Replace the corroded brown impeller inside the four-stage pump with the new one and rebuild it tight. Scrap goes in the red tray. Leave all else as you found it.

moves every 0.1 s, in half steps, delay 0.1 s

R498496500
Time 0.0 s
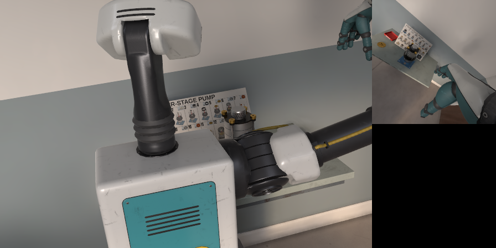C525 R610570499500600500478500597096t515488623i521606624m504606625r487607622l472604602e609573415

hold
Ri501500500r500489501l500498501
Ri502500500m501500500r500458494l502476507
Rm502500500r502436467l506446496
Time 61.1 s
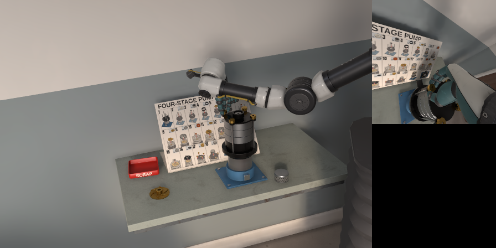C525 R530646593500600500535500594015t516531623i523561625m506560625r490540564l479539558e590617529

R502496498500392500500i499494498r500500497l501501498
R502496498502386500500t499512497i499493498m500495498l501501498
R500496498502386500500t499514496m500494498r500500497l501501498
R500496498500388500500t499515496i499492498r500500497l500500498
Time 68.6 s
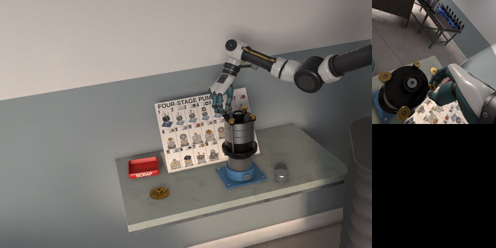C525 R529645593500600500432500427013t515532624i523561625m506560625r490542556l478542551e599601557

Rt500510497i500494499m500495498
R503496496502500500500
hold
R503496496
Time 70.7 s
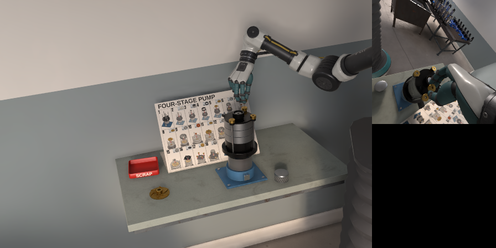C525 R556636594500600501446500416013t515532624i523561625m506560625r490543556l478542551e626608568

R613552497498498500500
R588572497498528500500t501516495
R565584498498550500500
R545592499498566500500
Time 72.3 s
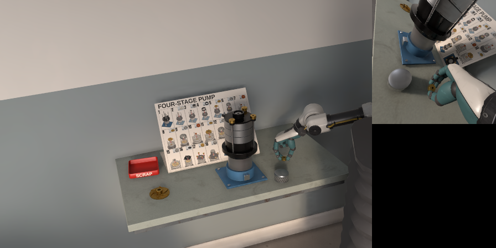C525 R589707594500600499414500552013t515532624i523561625m506559625r490543556l478542551e674631542

R496534497t501514496i499493497m500494497
R498522498t501511497i499494498m500495498
R498510498
hold
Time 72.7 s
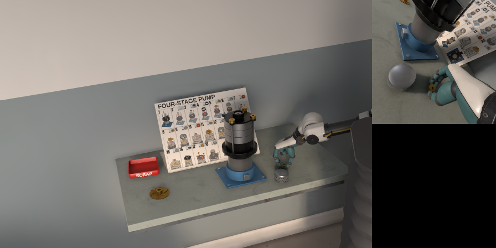C525 R588712593500600500415500552014t515531624i524560625m506559625r490543556l478542551e671634539

R500498500500500500500t501512496
Rt501514496i499493498m500494498
R500500500t501516495i499492497m500493497
Rt500508498i499496499m500497499
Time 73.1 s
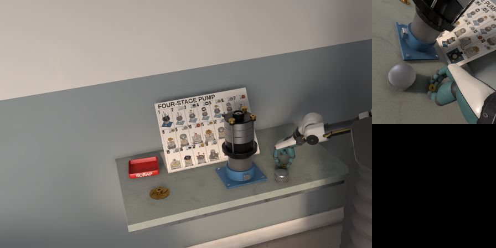C525 R588712594500600500415500552013t515531624i524561625m507559625r490543556l478542551e671634539

Rt500499500i499500500m499500500
Rt500498500i500503500m500502500
Rt500496500i500504500m500504500
Rt500493500i500508500m500510500r500499502l500499501
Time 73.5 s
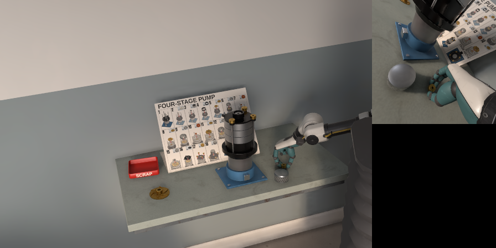C525 R588713594500600500415500552018t515529624i524563625m506561625r490543556l478542551e671634539

R498496498m500510500r500496504l501497503
Rt500494500m500509500r500499505l500498505
Rt500499500m500503500r500499503
Rm500499500r500500506l500500502
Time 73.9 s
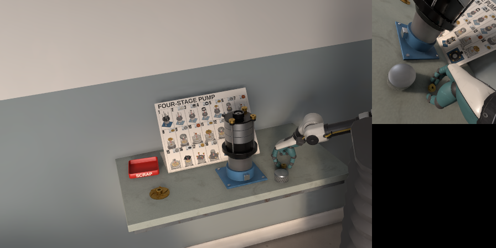C525 R588712594500600500415500552033t515522624i523570625m506572625r490541560l478539555e671634539

Rl501500502
R498486498r500499505
R498468498
R496438497500508500500l500500502
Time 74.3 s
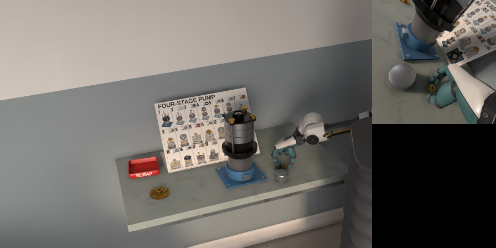C525 R588710594500600500415500552031t515523624i523570625m506570625r490540566l479539557e672633540

R494408497500520500500
R491384494500530500500l500500502
R489368494500538500500
R485362493500542500500
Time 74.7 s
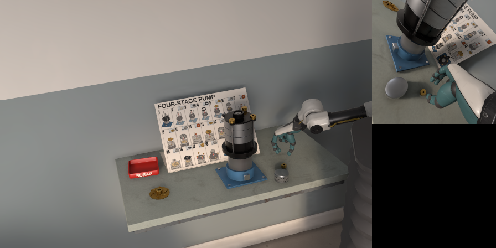C525 R587690593500600500425500567031t515523624i523570625m506570625r490540566l479539559e679626547

R485358493500544500500
R485358493498544500500
R485356493498544498500
R482362490500544498500
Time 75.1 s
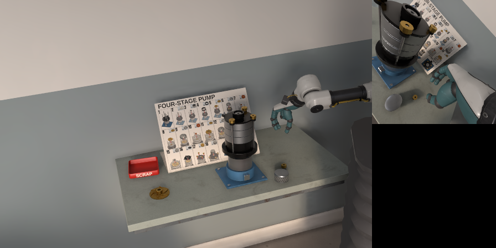C525 R585663592499600500448500585031t515523624i523570625m506570625r490540566l479539559e679615559

R474370487500544498500
R465388483500542500500
R455424479498534500500
R448456476498528498500
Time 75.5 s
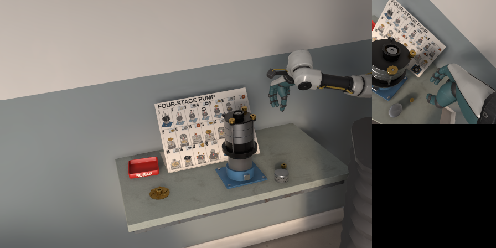C525 R579641589498600501473499596031t515523624i523570625m506570625r490540566l479539559e659627554

R446474473498524498500
R445476471498524498500
R431484466500528500500
R411492456500532500500
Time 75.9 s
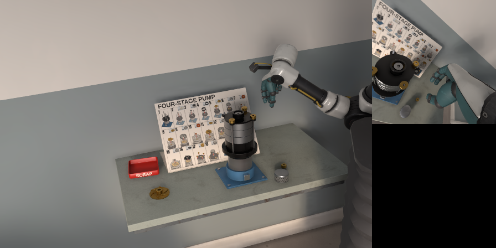C525 R568637585499600500491500600031t515523624i523570625m506570625r490540566l479539559e630637536

R417502455500526498500
R439508466500518498500
R472510484
hold
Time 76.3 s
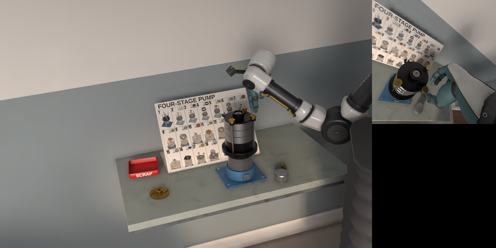C525 R555638578500600500505500600031t515523624i523570625m506570625r490540566l479539559e612636523

R502498498
hold
hold
hold
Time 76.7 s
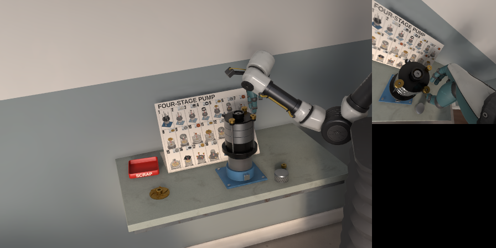C525 R556639578500600500504500600031t515523624i523570625m506570625r490540566l479539559e612636523

hold
R500496498
R500496500500502500500
hold
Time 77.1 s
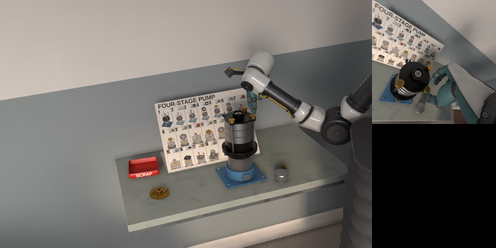C525 R555639578500600500505500600031t515523624i523570625m506570625r490540566l479539559e612636523

hold
hold
R501504496502506500500
R501514496502514500500
R501524496500524500500
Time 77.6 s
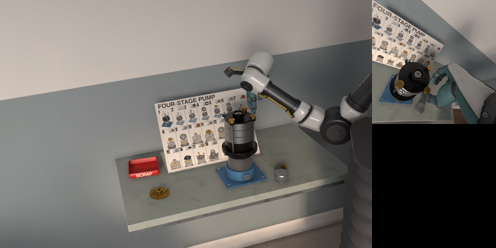C525 R555639578500600500508500600031t515523624i523570625m506570625r490540566l479539559e612636522

R501528496500526500500
R500524498500520500500
R500520498
R500510498
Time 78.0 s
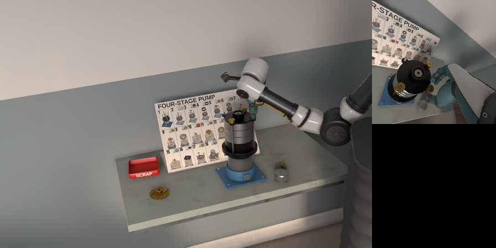C525 R555645578500600500522500598031t515523624i523570625m506570625r490540566l479539559e611636521

R503504496
hold
hold
hold
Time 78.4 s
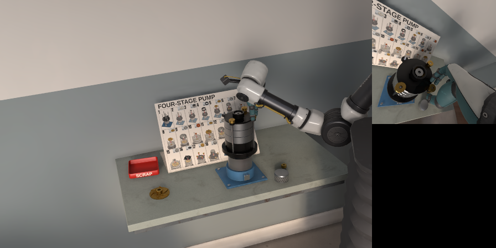C525 R555646578500600500522500597031t515523624i523570625m506570625r490540566l479539559e612636520

R500496498500502500500t500511500i500490500m500490500
Rt501511498i500495499m500494498r500500499l500500499
Rt500503500i500497500m500496500r500501500l501500500
R500496498500498500500t500499500i500497500m500498500l500500501
R500496498502490500500t502518494i499490497m499491497r500500499l500500499
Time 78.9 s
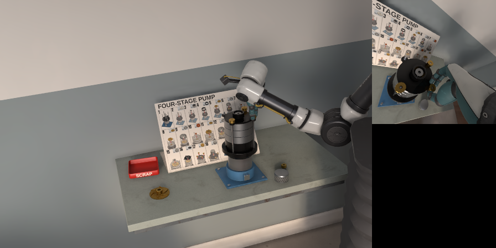C525 R555646578500600500523500597019t515529624i523564625m506564625r490540566l479539559e611636521

R500496498502478500500t505536484i497481493m499482492r500500497l500500497
R503496496500448500500t507544475i497478490m499478488l501500497
R502496498500416500500t506542476r500500497l501501497
R502496500500396500500t505542476i496479491m500479489r500500497l501501498
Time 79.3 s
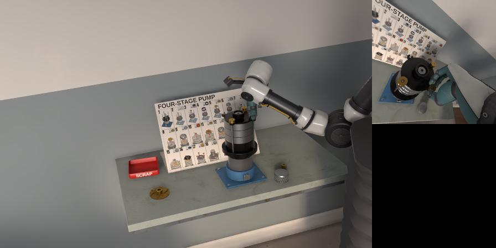C525 R555646578500600500491500600008t517535623i528557623m504559624r490540563l479539557e619639522

R502494502502392502500t504540477i493483492l500500498
R502494502502390502500t501534482i493489495m502483492r500500497l500500498
R499494504500390500500t501528487i494490496m503487494l500500498
R498496502500390500500t499522490i495492497m502490495r500500497l500501498
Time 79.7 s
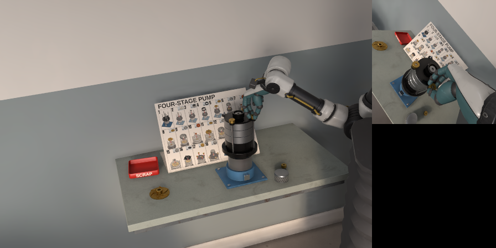C525 R556646578500600500427500568008t520536623i526559624m505559625r491540560l479540554e639637539

R496496501500390500500t498518493i496492497m501491495l500501498
R496496497500390500500t497514495i497493497m500495497r499501498
R496496497498392500500t497512496i498494498m501496498r499501498l500501498
R496496497498394500500
